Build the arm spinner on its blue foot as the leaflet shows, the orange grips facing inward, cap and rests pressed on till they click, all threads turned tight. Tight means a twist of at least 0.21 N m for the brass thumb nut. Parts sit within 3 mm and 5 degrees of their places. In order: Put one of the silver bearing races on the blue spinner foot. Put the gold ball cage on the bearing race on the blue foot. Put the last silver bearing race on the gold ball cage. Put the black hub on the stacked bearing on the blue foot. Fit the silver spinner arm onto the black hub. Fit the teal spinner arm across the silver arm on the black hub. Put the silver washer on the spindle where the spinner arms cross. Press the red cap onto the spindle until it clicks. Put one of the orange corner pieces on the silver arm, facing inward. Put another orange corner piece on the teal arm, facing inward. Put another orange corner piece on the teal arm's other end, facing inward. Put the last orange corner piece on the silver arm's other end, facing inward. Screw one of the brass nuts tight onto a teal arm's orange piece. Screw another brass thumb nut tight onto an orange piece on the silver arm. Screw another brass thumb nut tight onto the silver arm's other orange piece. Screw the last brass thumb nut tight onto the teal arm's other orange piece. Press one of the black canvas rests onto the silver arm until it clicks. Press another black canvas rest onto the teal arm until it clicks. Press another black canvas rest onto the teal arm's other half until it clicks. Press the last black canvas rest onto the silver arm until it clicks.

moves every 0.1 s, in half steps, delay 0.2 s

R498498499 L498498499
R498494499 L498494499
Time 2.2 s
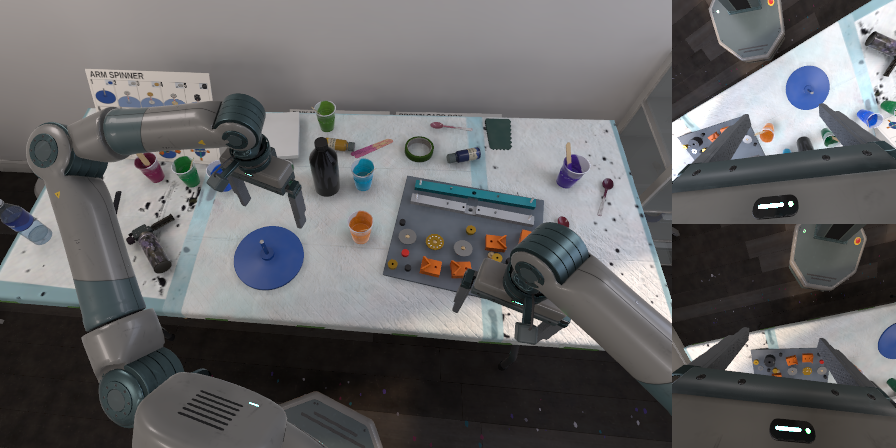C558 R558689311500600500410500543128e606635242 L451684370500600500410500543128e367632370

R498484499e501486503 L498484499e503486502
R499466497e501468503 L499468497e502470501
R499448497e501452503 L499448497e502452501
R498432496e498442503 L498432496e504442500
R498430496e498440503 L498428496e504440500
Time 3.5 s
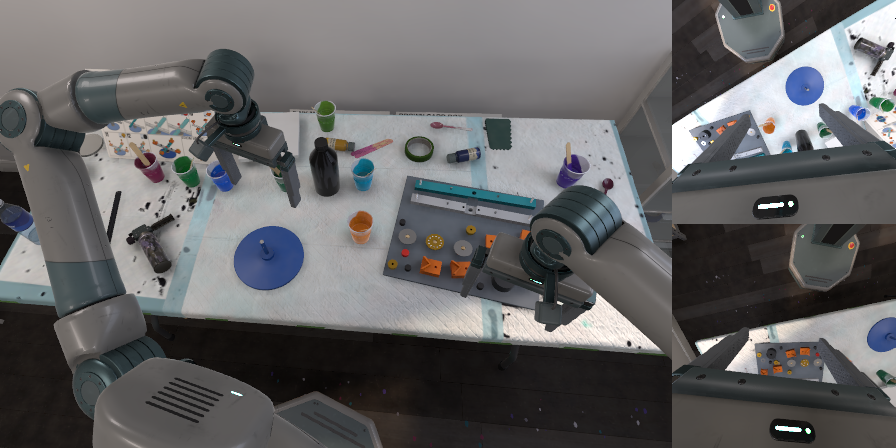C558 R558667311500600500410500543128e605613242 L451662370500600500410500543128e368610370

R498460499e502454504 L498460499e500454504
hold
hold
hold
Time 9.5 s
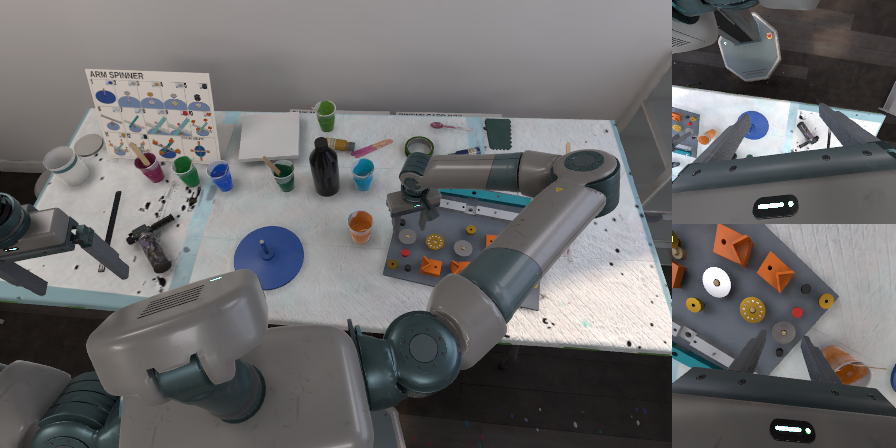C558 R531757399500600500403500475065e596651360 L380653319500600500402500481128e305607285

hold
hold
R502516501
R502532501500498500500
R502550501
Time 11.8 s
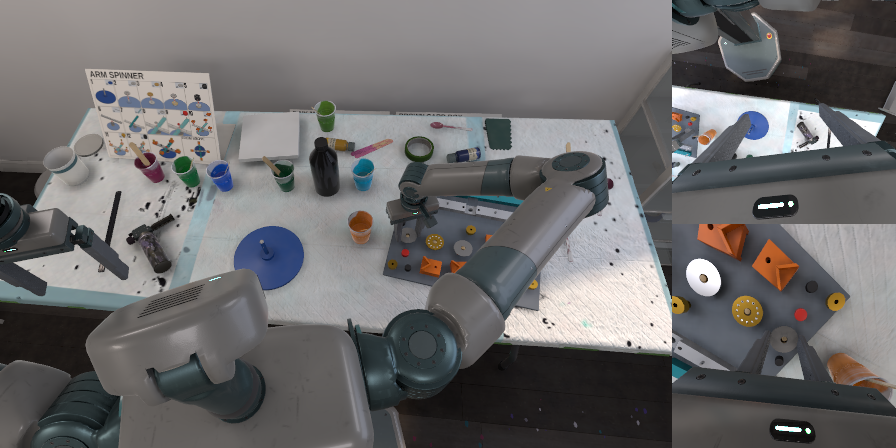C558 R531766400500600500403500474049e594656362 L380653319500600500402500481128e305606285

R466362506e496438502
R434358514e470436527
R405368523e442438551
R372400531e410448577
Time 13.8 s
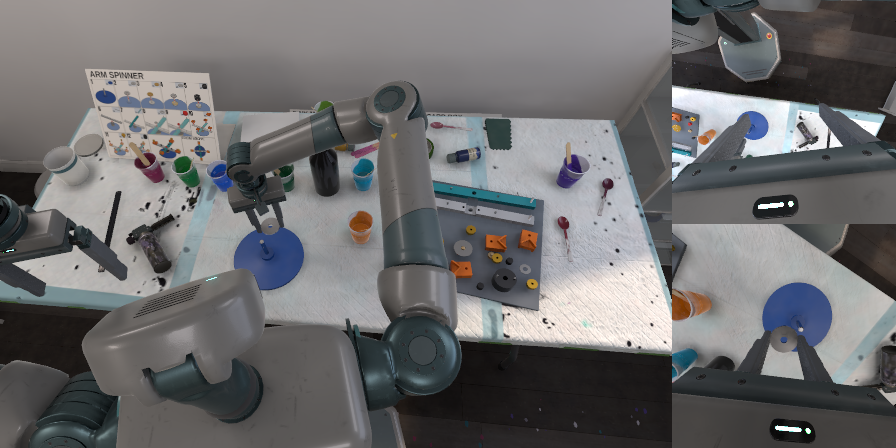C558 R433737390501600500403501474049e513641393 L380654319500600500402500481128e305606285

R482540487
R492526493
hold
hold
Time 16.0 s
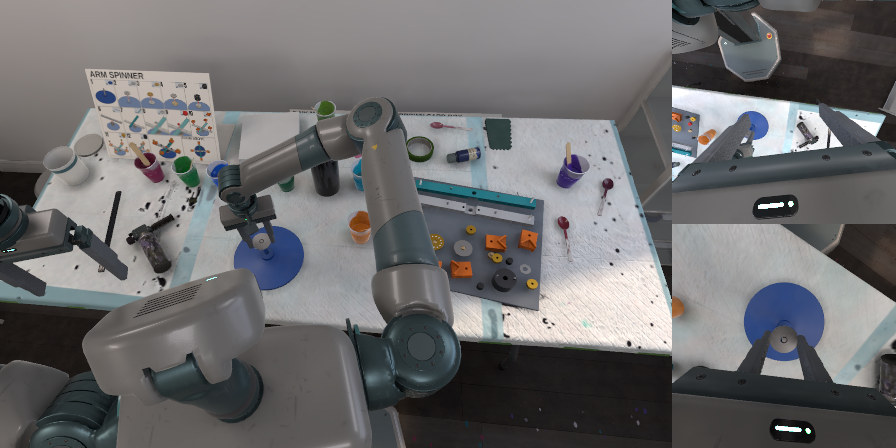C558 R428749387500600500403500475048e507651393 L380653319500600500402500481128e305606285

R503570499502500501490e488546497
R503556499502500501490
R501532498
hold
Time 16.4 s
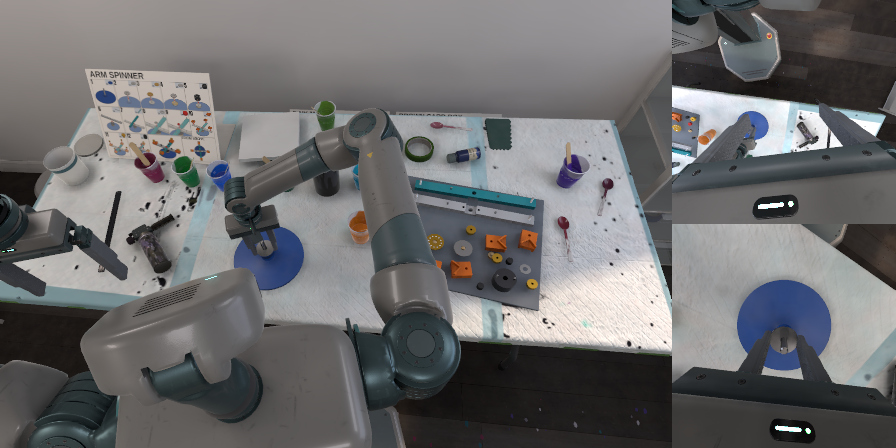C558 R428761387500600500403500474048e505658393 L380654319500600500402500481128e305606285

hold
hold
hold
hold
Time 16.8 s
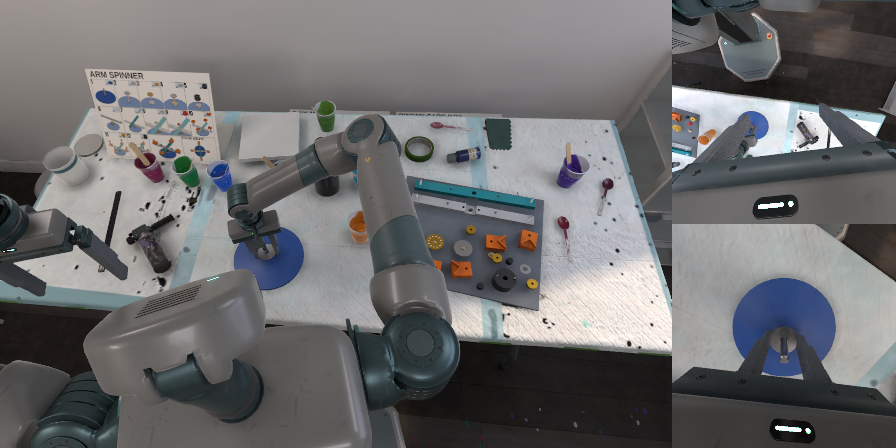C558 R428764387500600500403500474048e505659393 L380653319500600500402500481128e305606285

hold
R503498499500500500517
hold
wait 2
R503492499
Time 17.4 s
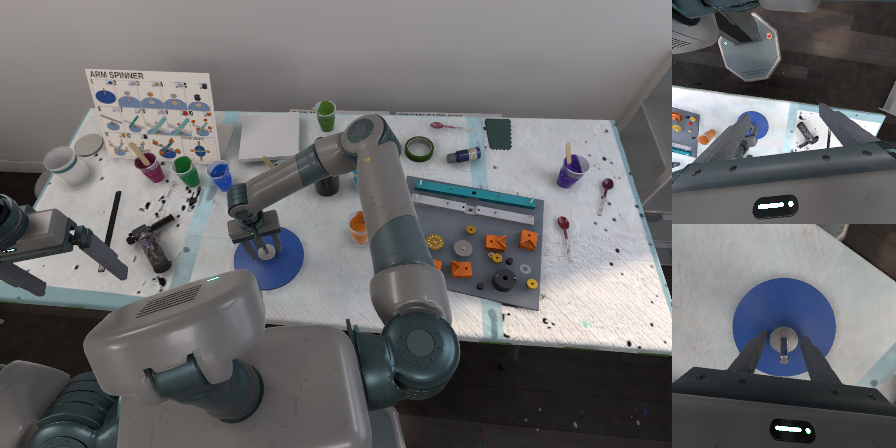C558 R428764387500600500403500474065e505659393 L380653319500600500402500481128e305606285

R501480498
R501458498
R502432497
R508402498
R521372501e531416502
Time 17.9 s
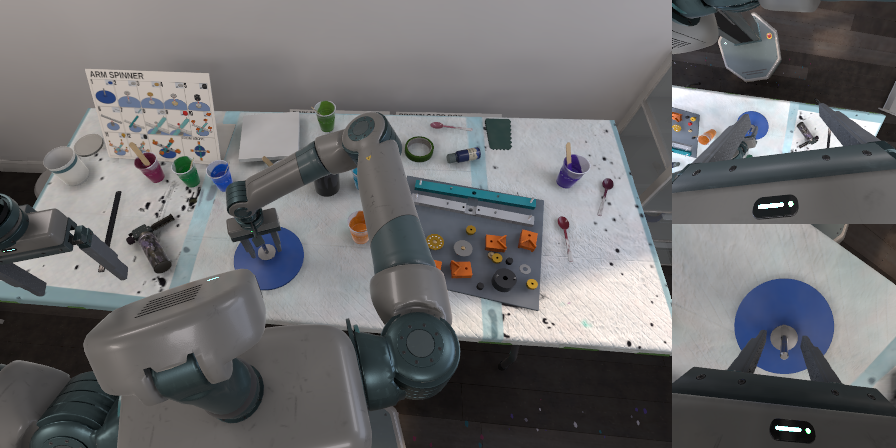C558 R428760387500600500403500475065e505656393 L380654319500600500402500481128e305606285

R551364500e560406501
R591374503e597408497
R630404505e632430492
R657436505e655452485
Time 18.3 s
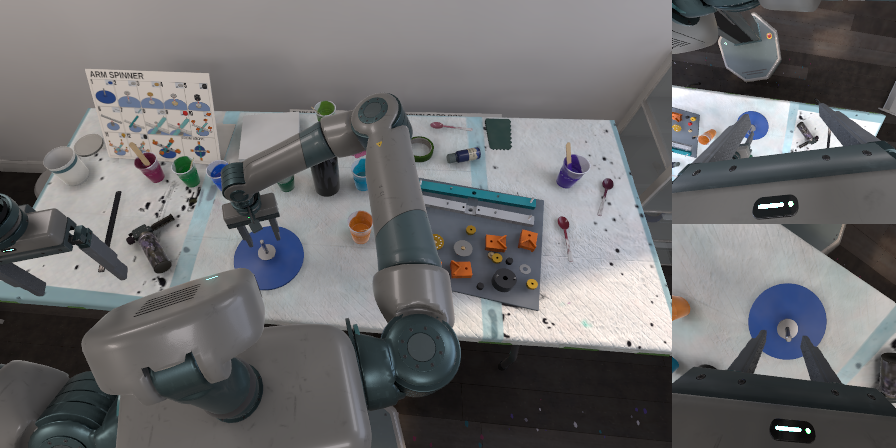C558 R434740387500600501403500474065e514643393 L380654319500600500402500481128e305606285

R673464507e668472476
R680482507e674486466
R681492508e671494455
R683498506e671498443
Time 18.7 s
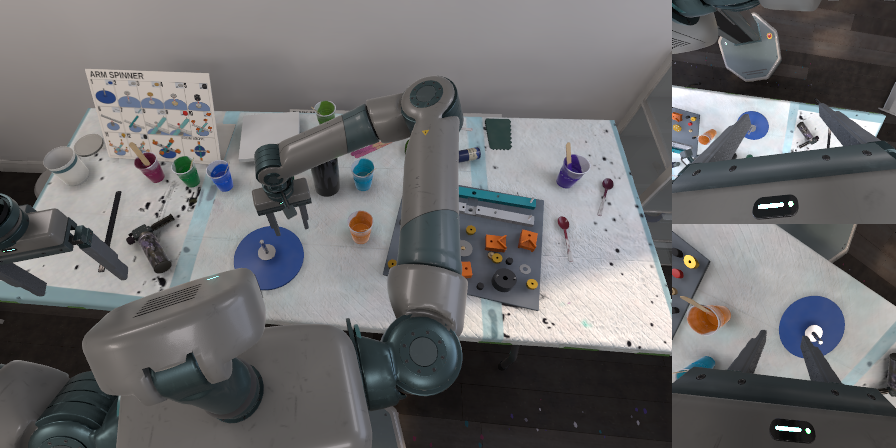C558 R459732389499600501403500474065e539636391 L380653319500600500402500481128e305606285

R683500506
R683500506
R683498506
R683500506e656512397
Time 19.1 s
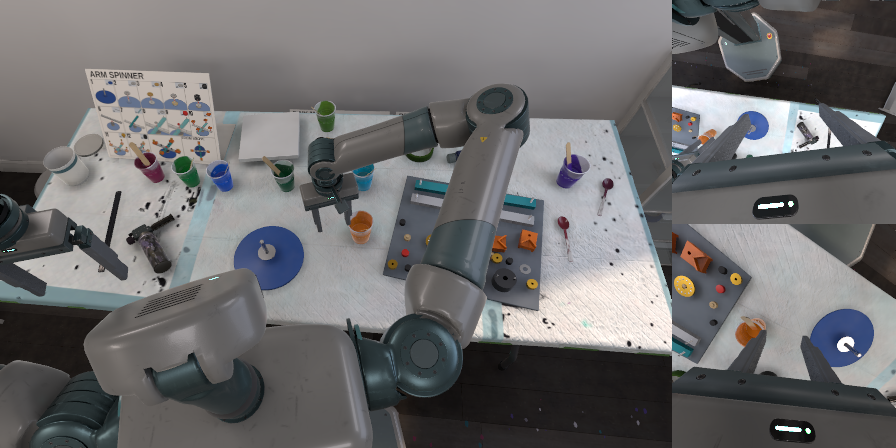C558 R486732391499600500403499474065e566636381 L380653319500600500402500481128e305606285

R680500507e644512390
R680500507 L501498498
R678510506
R675524506
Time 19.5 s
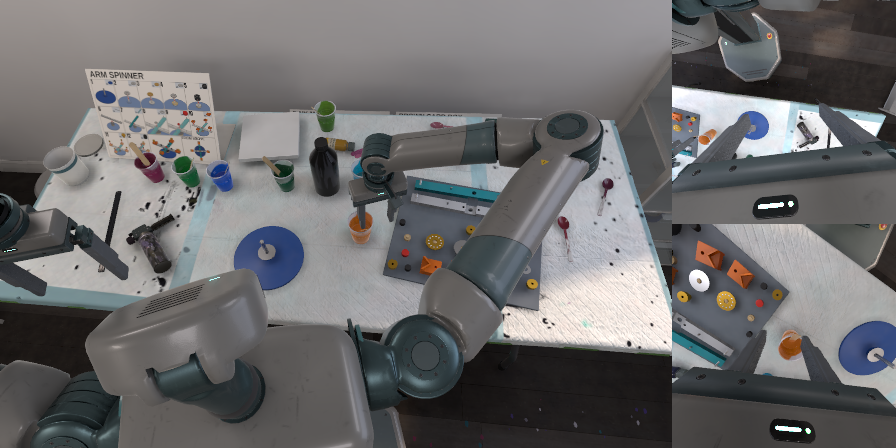C558 R514732392499600500403499474065e591638364 L380653319500600500402500481128e305606285

R664550506
R646580505e562542418
R615602503e537546450
R579614500e519548476
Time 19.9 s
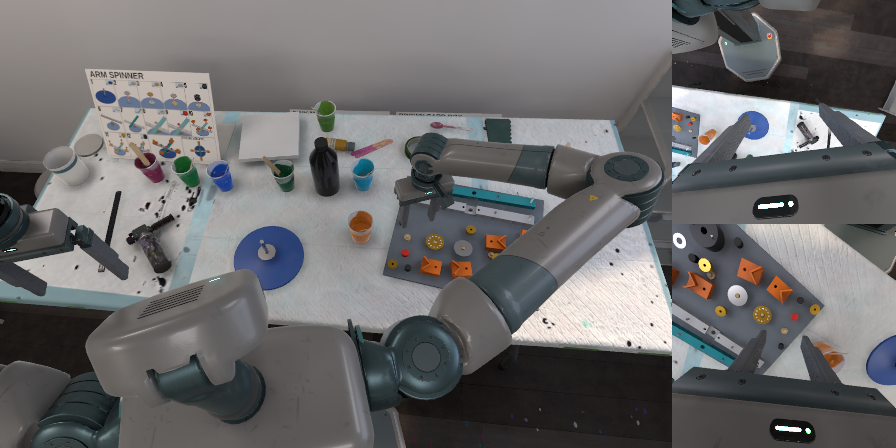C558 R540738394499600500403499474065e606645347 L380653319500600500402500481128e305606285

R547612500
R524600498
R510580499
R504560498
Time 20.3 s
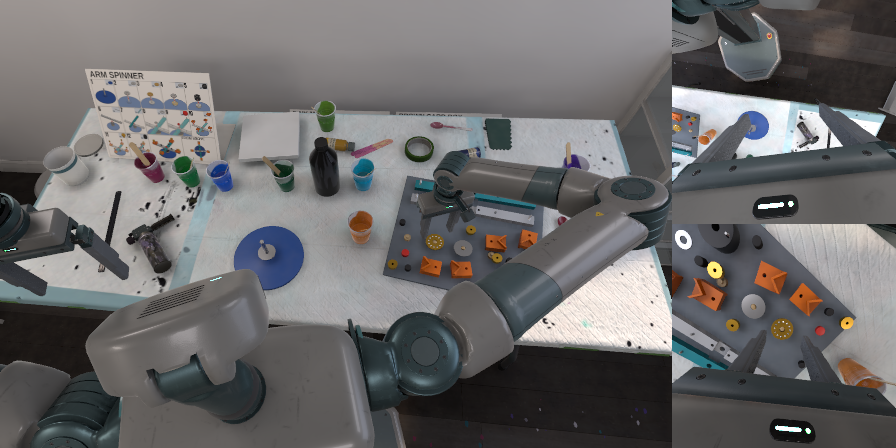C558 R550756394500600499403500474065e608652344 L380653319500600500402500481128e305606285

R501538498
R499520497
hold
hold
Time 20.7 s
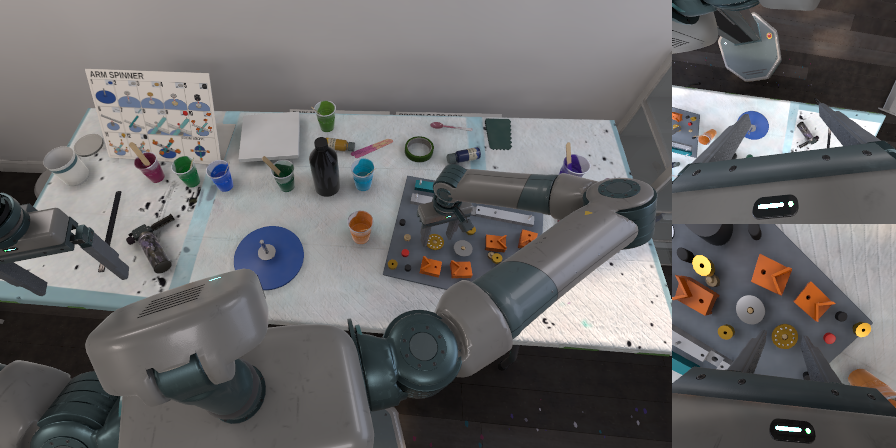C558 R551764394500600500403500474065e607654346 L380653319500600500402500481128e305606285

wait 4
R498498499
hold
hold
R496506500500502500500
R496512500
R496516500
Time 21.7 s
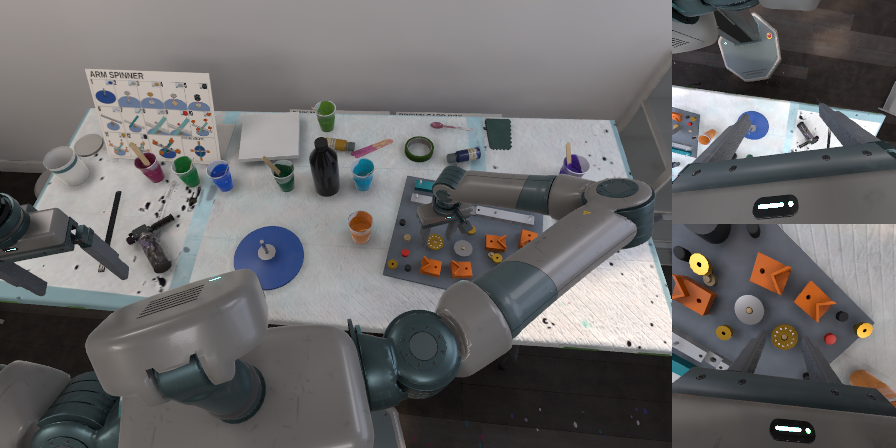C558 R550764394500600500403500474065e607655346 L380653319500600500402500481128e305606285

R498514499
R498510499
hold
hold
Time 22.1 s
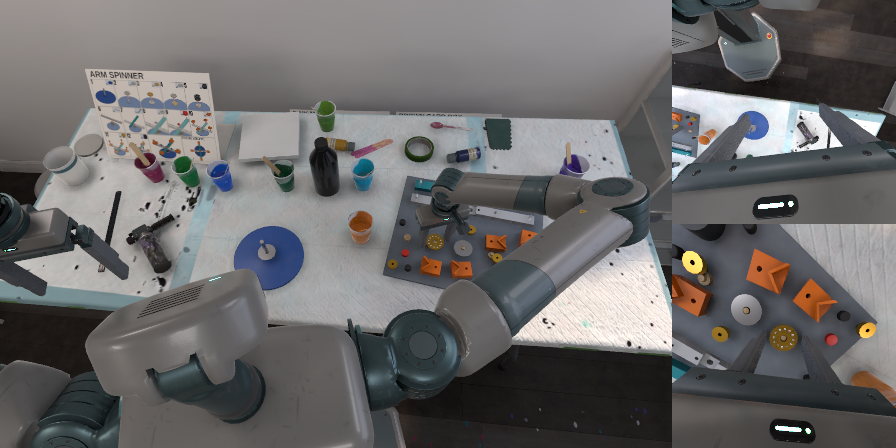C558 R550767395500600500403500475065e606656348 L380653319500600500402500481128e305606285

hold
hold
R501498498500500500460
R501498498500500500460
R501498498500500500460
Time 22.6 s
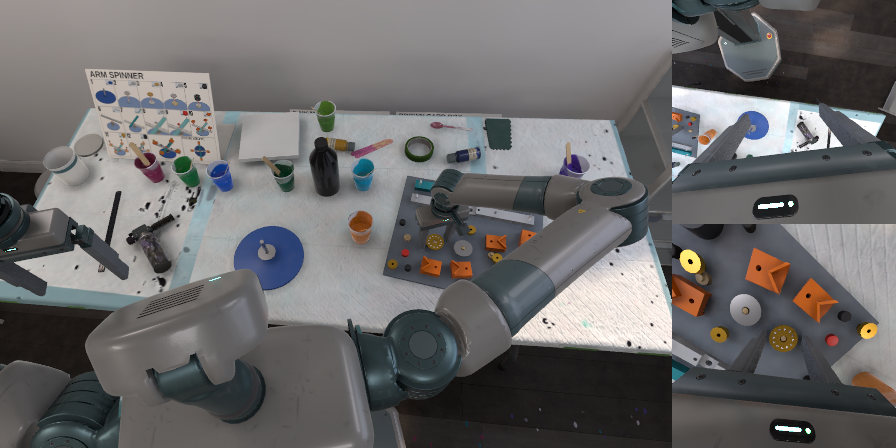C558 R550767395500600500403500475062e606656348 L380653319500600500402500481128e305606285

R499498497500500500490
R499490497500500500490
R499478497500500500490
R498458499
R497434498
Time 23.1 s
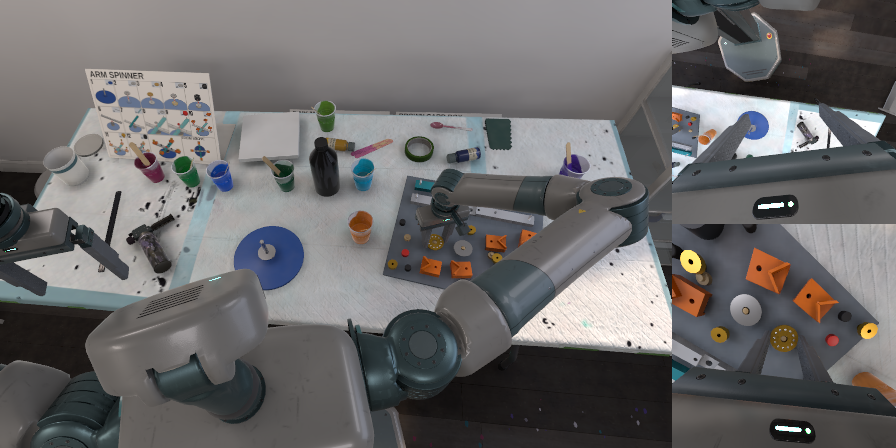C558 R550767394500600500403500475049e606656347 L380653319500600500402500481128e305606285

R489404498e512468484
R474374496e508458486 Le499496502
R446360496e493454508
R414362493e475452534
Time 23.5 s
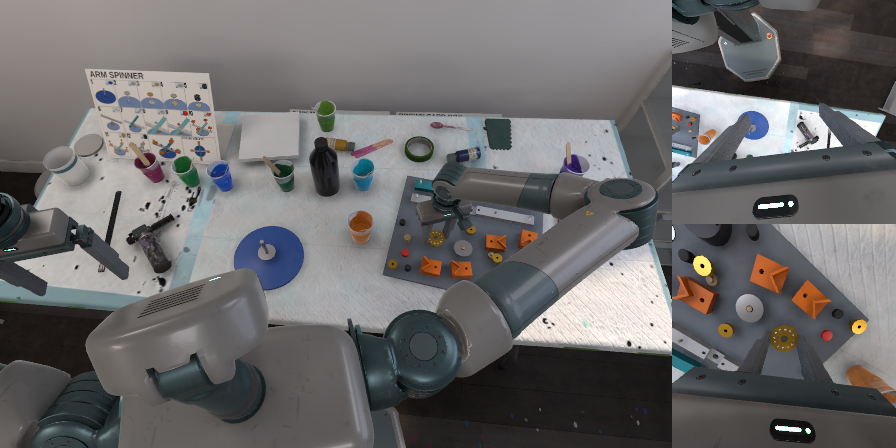C558 R549757395500600500403500475049e608652344 L380653319500600500402500481128e305606285

R382384491e453454563
R355414490e429456593
R338446490e406464612
R328472489e389472620
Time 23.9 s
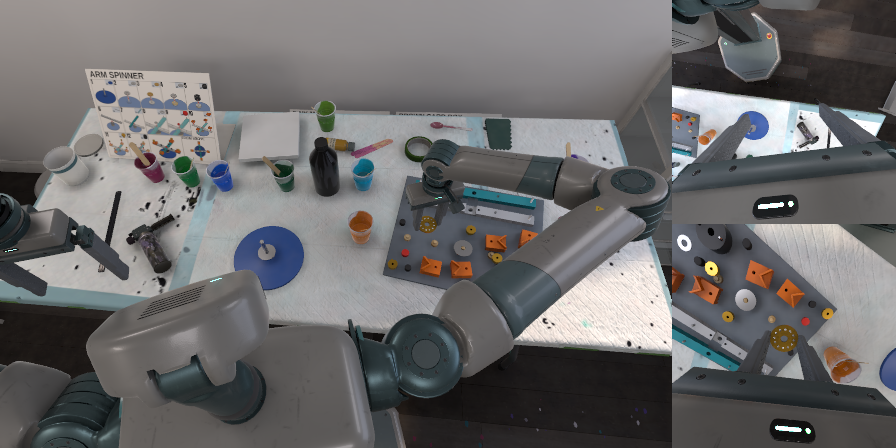C558 R536737394500600500403500475049e603644351 L380653319500600500402500481128e305606285

R324488486e369480622
R322494487e361484617
R322498487e351486609
R322498487
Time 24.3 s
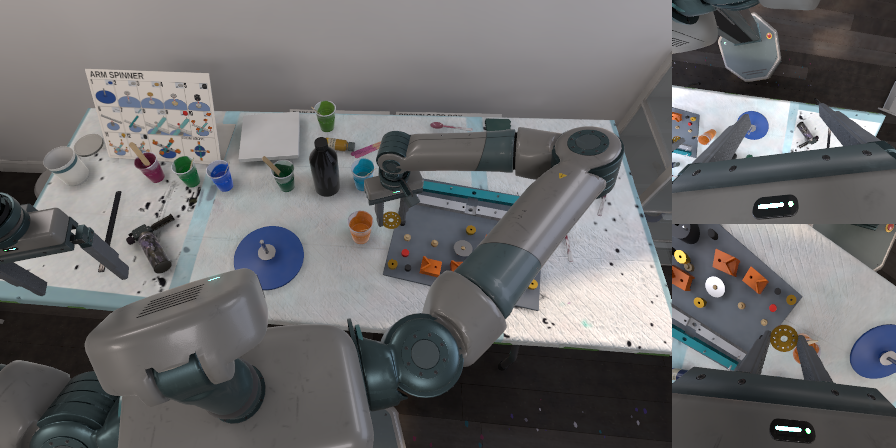C558 R510732393501600500403501475049e585640370 L380653319500600500402500481128e305606285

R322498487
R322498487
R322498487e327502567
R322498487e323502555
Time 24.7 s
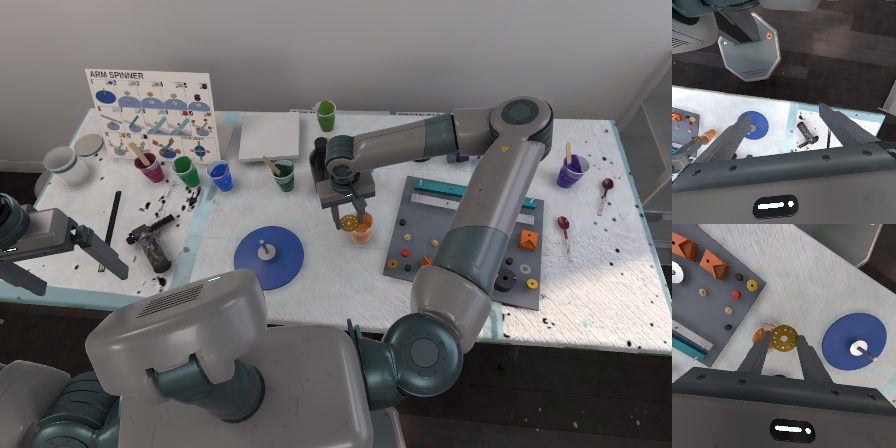C558 R483732391501600500403501475049e560639385 L380653319500600500402500481128e305606285

R324500486
R329506487
R341514489
R359524491
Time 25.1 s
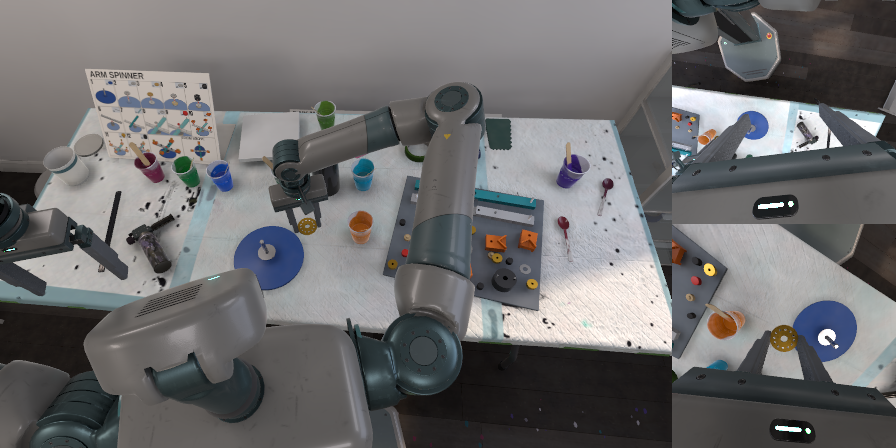C558 R459732389501600499403501475049e539639391 L380653319500600500402500481128e305606285

R387536491e383534505
R414546493e411532501
R445548495e436532499
R469544498e463532499
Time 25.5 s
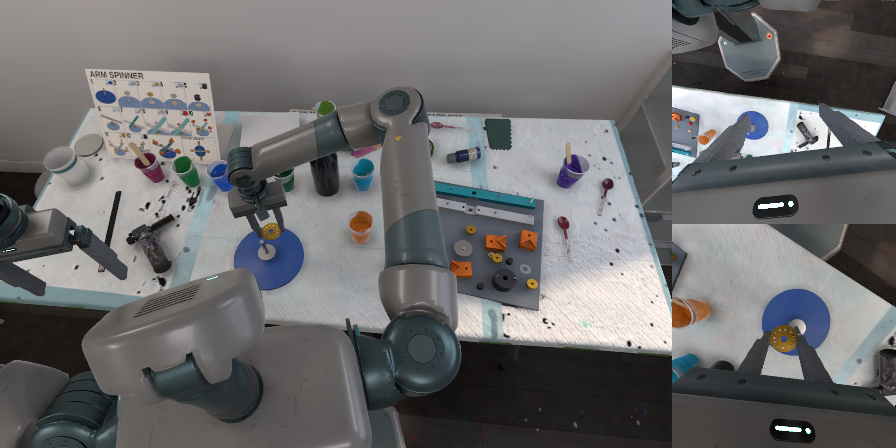C558 R433736388501600499403501475049e513644394 L380653319500600500402500481128e305606285

R487532499
hold
hold
hold
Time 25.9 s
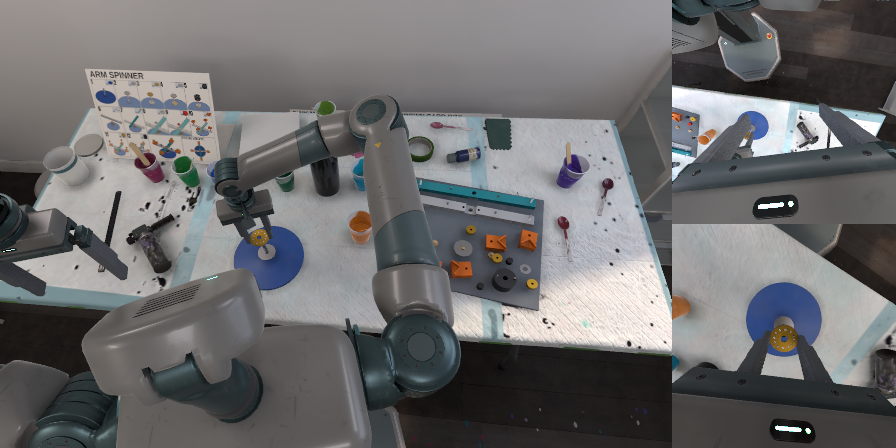C558 R428743387500600500403500475049e508648393 L380653319500600500402500481128e305606285

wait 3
R503498499
R505498499
hold
hold
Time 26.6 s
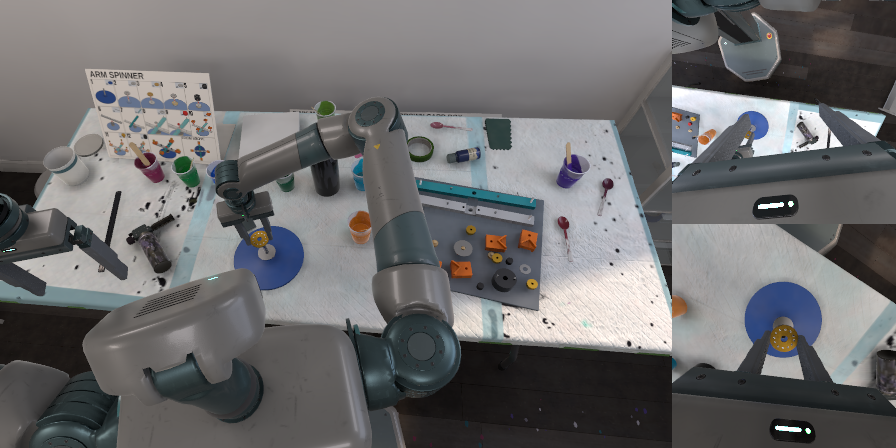C558 R428744387500600500403500475049e508649393 L380653319500600500402500481128e305606285

hold
hold
R503504499
R505510499
R505516499
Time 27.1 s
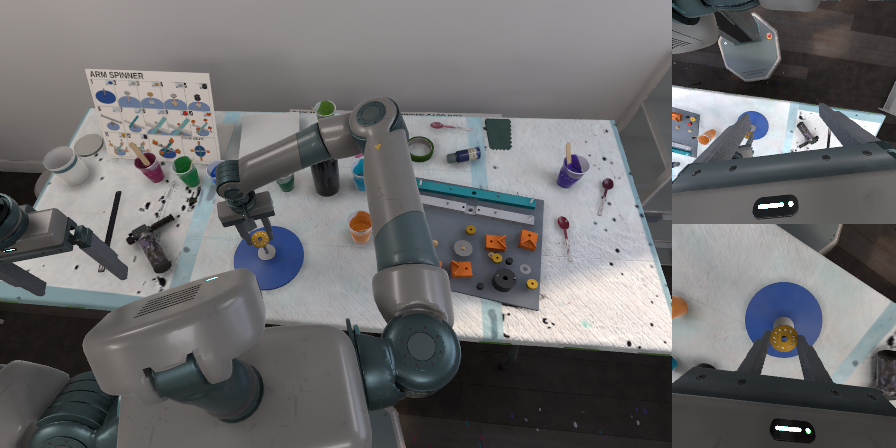C558 R428744387500600500403500475049e508649393 L380653319500600500402500481128e305606285

R504522498
R503536499
R501554498
R504570498
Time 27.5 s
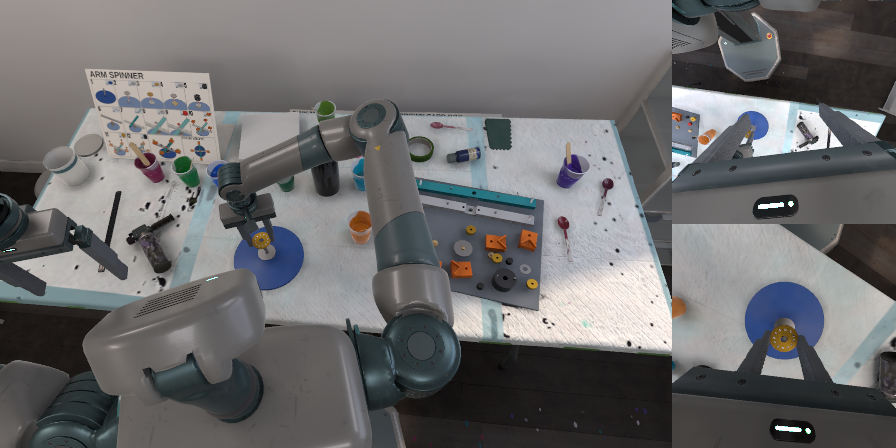C558 R428747387500600500403500475049e508650394 L380653319500600500402500481128e305606285

R504578498
R504568498
R503554499502500501490e490534497
R503532499502500501490
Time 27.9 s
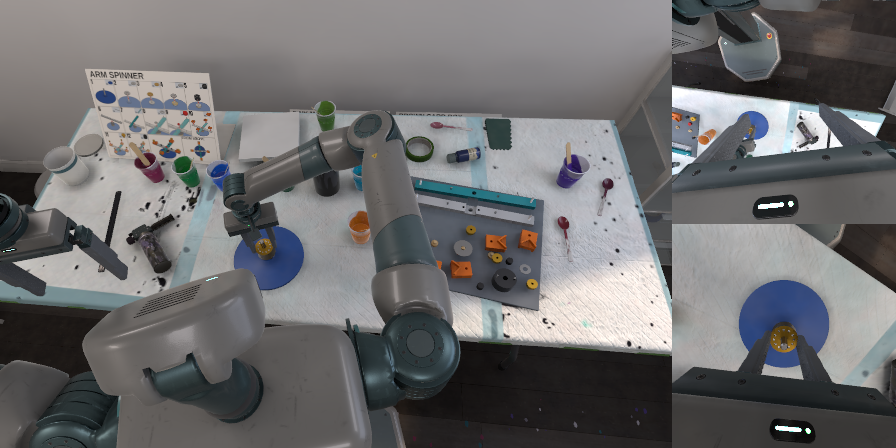C558 R428759387500600499403500475048e507659393 L380653319500600500402500481128e305606285

R503516499503500499490
hold
hold
R503498499500500500500
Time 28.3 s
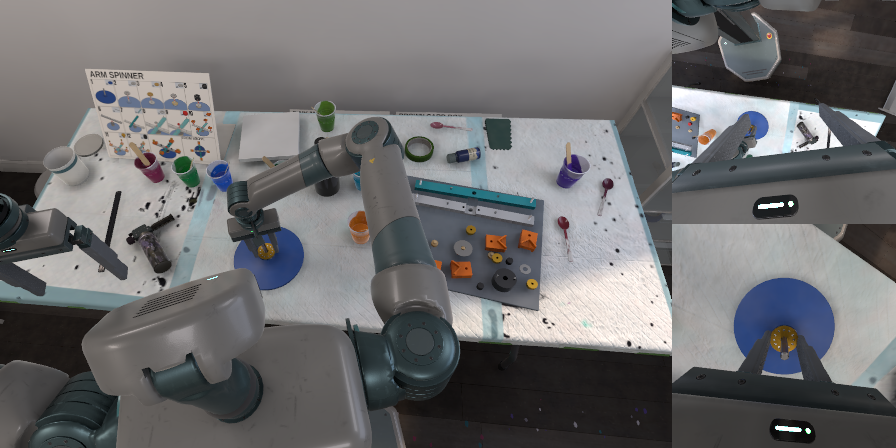C558 R428763387500600500403500475048e506661393 L380653319500600500402500481128e305606285

hold
hold
hold
R503498499500500500516
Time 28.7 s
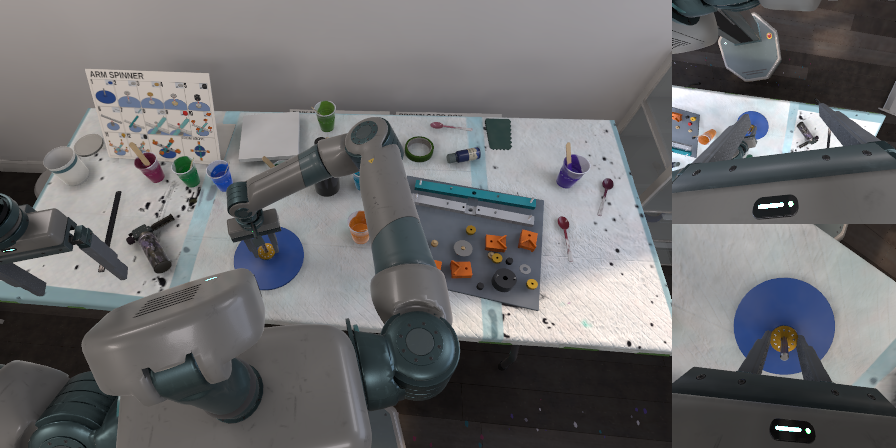C558 R428763387500600500403500475048e506661393 L380653319500600500402500481128e305606285

hold
hold
hold
R501490498
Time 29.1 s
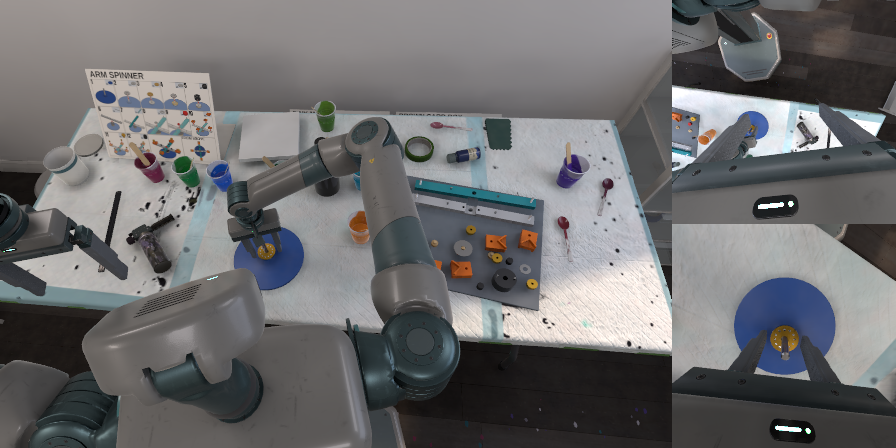C558 R429763387500600500403500475064e506661393 L380653319500600500402500481128e305606285

R501478498
R501456498
R501428498
R512398495
R529370490e537414504
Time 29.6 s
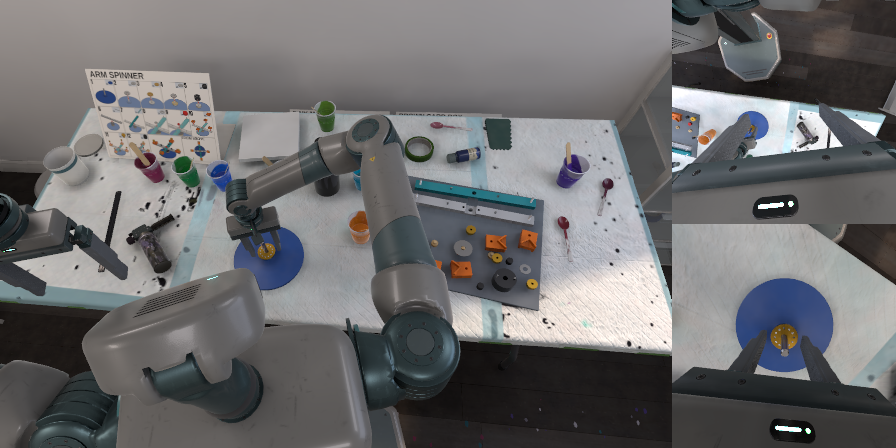C558 R428758387500600500403500475064e507658393 L380653319500600500402500481128e305606285

R564366482e569404501
R604382469
R643414459
R666446452
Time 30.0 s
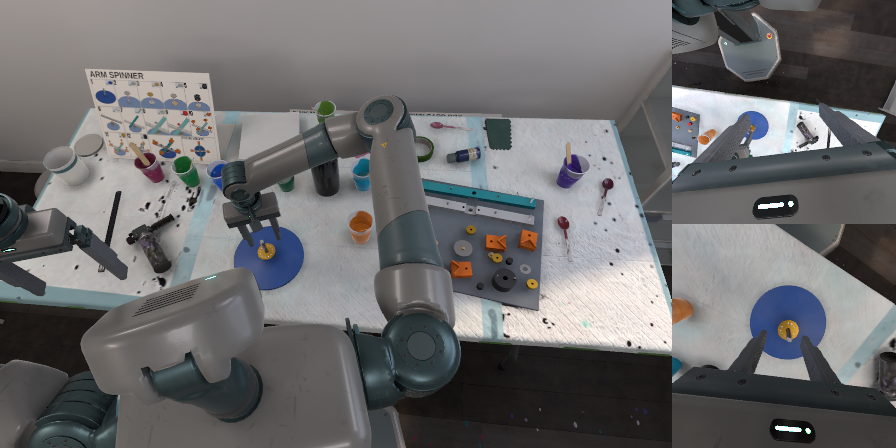C558 R435739386500600501403500475064e516644394 L380654319500600500402500481128e305606285

R678472450e670474473
R683488450e671486462
R684496456e677492449
R686498461e683500434
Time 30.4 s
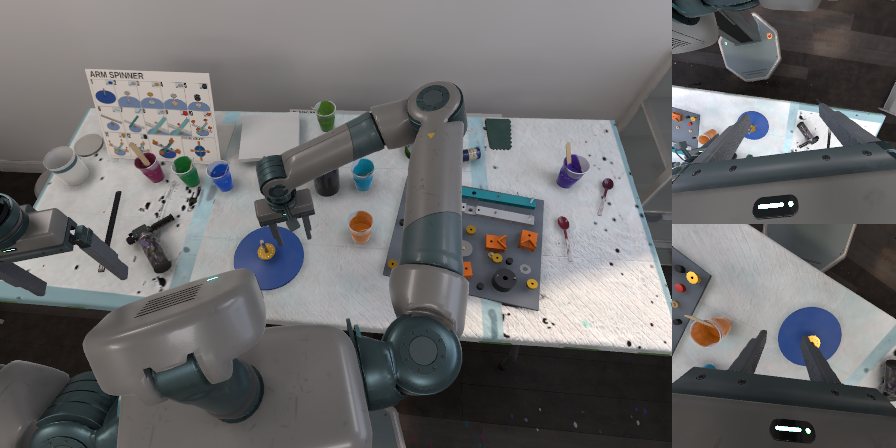C558 R461732379499600501403499475064e542639390 L380653319500600500402500481128e305606285

R688500470e689504417
R690500478e688508398
R692502486e685512380
R691502495e679516362
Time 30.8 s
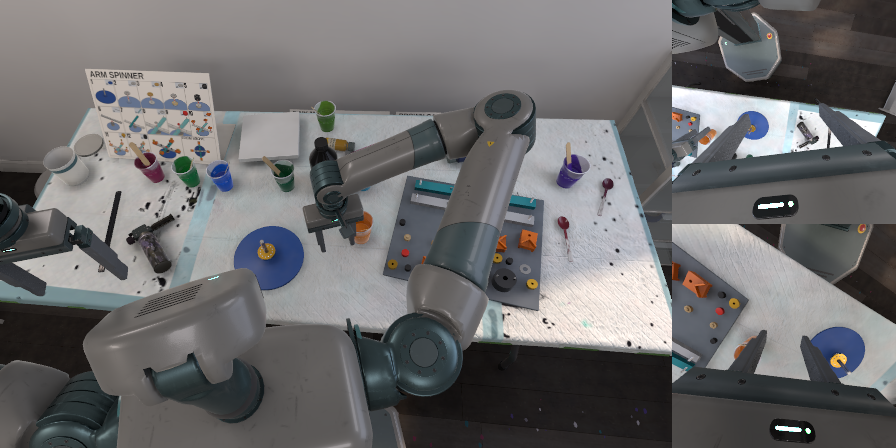C558 R489732375499600501403499475064e571639379 L380653319500600500402500481128e305606285

R689500507
R688500516
R686500527
R685502537
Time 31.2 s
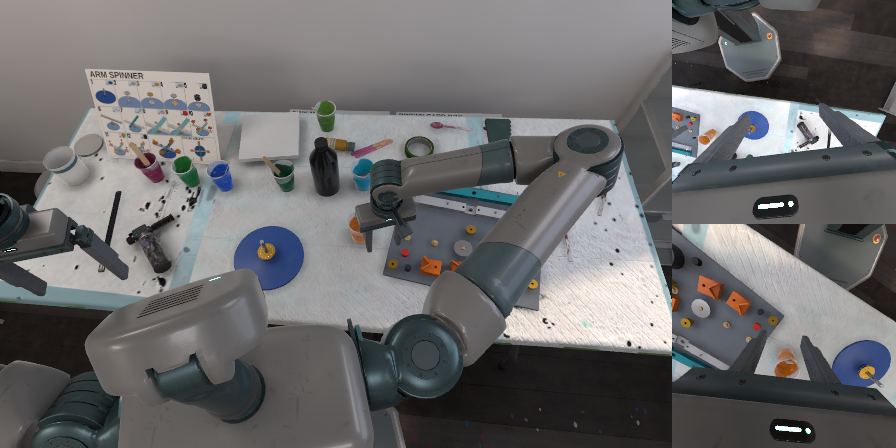C558 R518732375499600500403499475064e598642357 L380653319500600500402500481128e305606285

R683508544
R680522546
R670546543
R653578540
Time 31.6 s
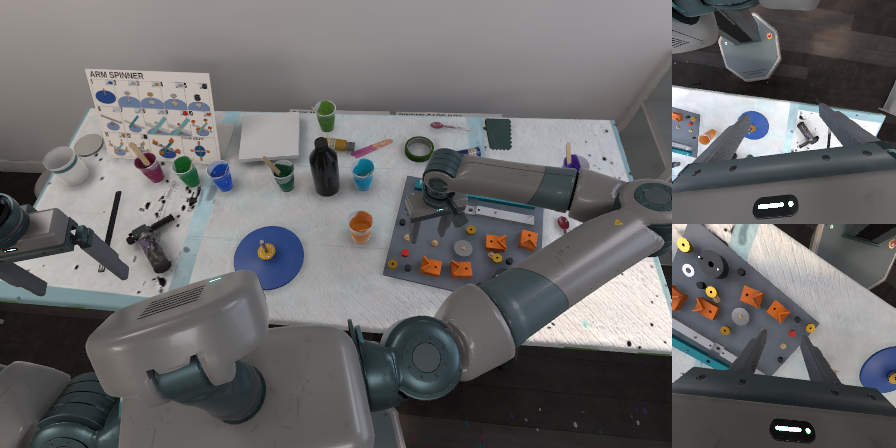C558 R542732381499600500403499475064e611646339 L380653319500600500402500481128e305606285

R625602532
R589620523
R557618513
R529608506
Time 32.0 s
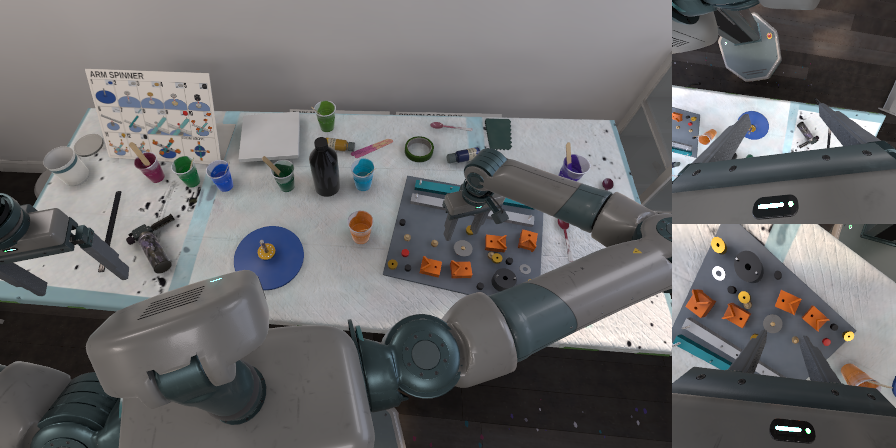C558 R566746388499600499403499475064e618652325 L380653319500600500402500481128e305606285

R513588501
R505566499
R503544499
hold
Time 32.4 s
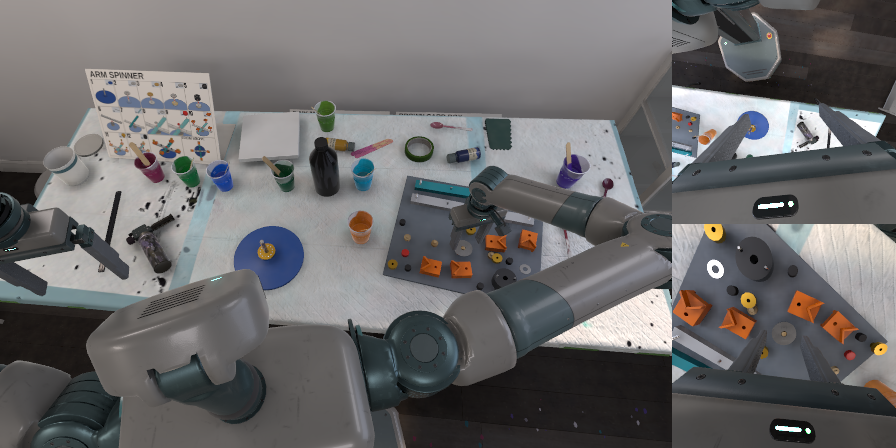C558 R570762389500600499403500475064e616655329 L380653319500600500402500481128e305606285

hold
hold
hold
R499498497
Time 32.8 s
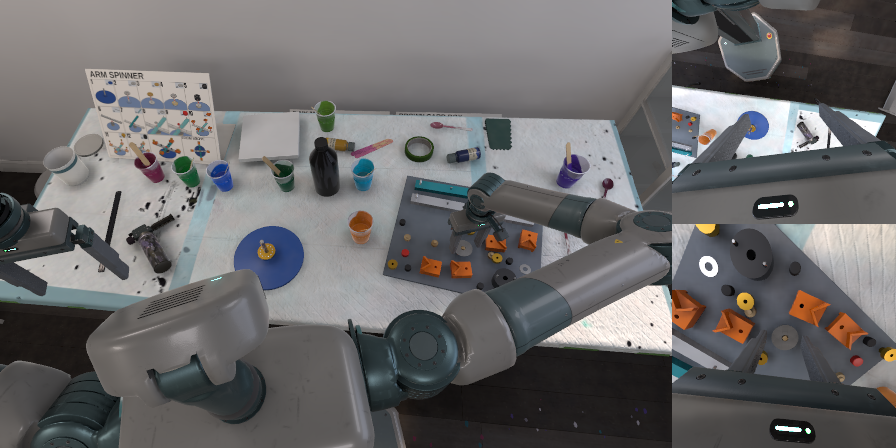C558 R570765389500600500403500475064e616656330 L380653319500600500402500481128e305606285

hold
R497498498
hold
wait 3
R497508498
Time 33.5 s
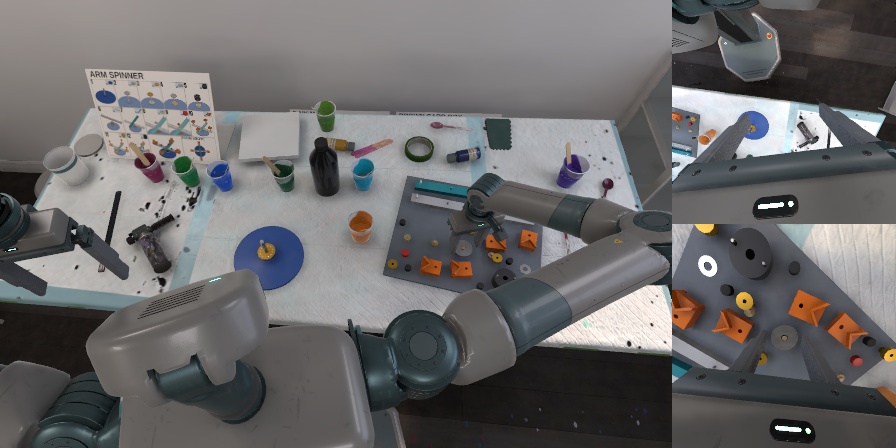C558 R570765389500600500403500475064e616656330 L380653319500600500402500481128e305606285

R497516498500498500500
R497516498
hold
hold
hold
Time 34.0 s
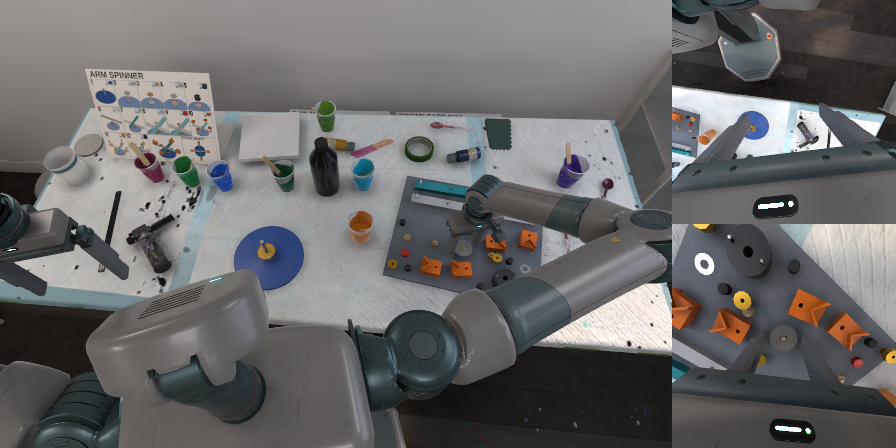C558 R569767389500600500403500475064e615656332 L380653319500600500402500481128e305606285

hold
R498500499
R498500499500500500460
R498500499500500500460
R499498497500500500460
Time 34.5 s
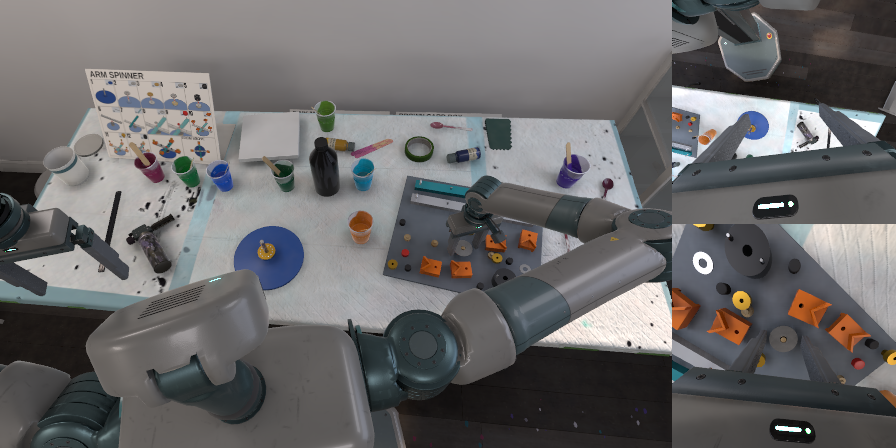C558 R569767389500600500403500474053e615656332 L380653319500600500402500481128e305606285

R499498497500500500490
R499496497500500500490
R499486497500500500490
R498470499
R498442499
R495414497
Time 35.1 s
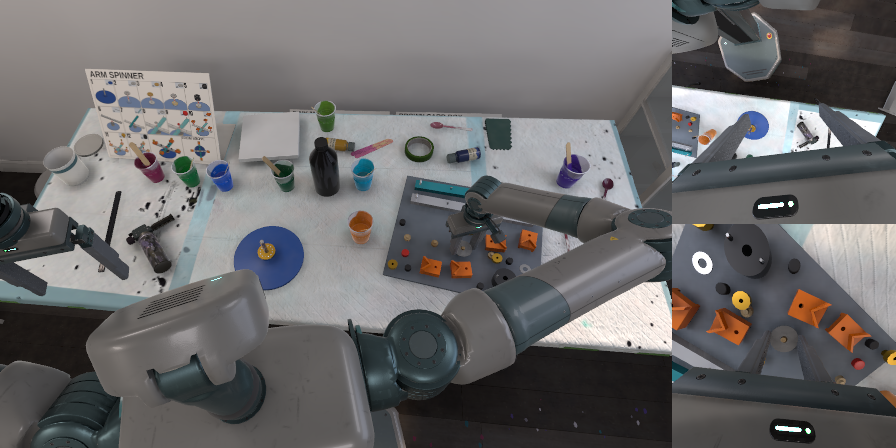C558 R569767389500600500403500474049e615656331 L380653319500600500402500481128e305606285

R479382492
R457358486
R424356476
R392370466e486472527
